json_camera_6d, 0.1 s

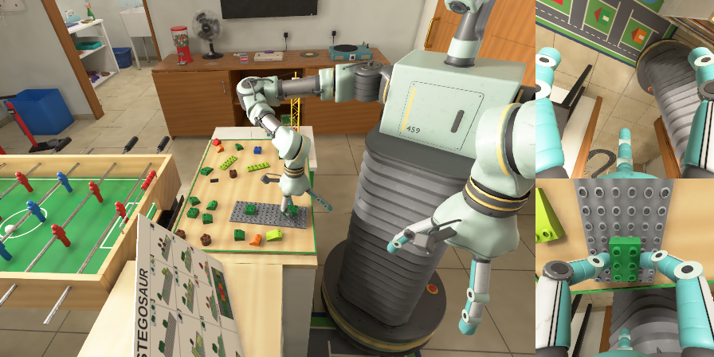R 86 99 930, 5 78 62, 64 -51 58, 92, tips 0 -24 146, 22 13 146, -98 56 127. L 280 145 444, 5 78 62, -78 -36 51, 142, tips 0 82 147, 71 -41 147, -71 -41 147. Base. Camera 708, -5 -78 -62
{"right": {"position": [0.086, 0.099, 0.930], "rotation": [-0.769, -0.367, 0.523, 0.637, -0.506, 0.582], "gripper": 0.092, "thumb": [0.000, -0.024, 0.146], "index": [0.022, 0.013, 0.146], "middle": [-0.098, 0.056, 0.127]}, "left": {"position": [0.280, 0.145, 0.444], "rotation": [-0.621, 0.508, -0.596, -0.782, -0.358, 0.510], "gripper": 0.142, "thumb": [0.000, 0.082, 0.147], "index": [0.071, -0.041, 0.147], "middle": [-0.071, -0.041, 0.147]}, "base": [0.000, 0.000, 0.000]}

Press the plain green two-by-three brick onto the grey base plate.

{"right": {"position": [0.085, 0.102, 0.931], "rotation": [-0.765, -0.364, 0.532, 0.643, -0.490, 0.589], "gripper": 0.077, "thumb": [0.000, -0.018, 0.143], "index": [0.016, 0.004, 0.143], "middle": [-0.098, 0.056, 0.127]}, "left": {"position": [0.280, 0.146, 0.444], "rotation": [-0.621, 0.508, -0.596, -0.782, -0.358, 0.510], "gripper": 0.142, "thumb": [0.000, 0.082, 0.147], "index": [0.071, -0.041, 0.147], "middle": [-0.071, -0.041, 0.147]}, "base": [0.000, 0.000, 0.000]}
